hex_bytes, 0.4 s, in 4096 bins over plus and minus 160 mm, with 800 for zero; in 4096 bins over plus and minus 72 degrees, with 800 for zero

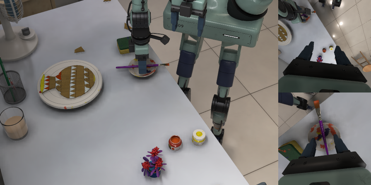R -26 1122 1135, 0 100 0, 5 0 -100, 59. L 121 834 996, 0 100 0, 94 0 -35, 70. Camera 1910, -2 75 66, 100 3 0

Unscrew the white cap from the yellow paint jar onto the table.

8E29CC66C8008018EA5E77458D995682C677944416
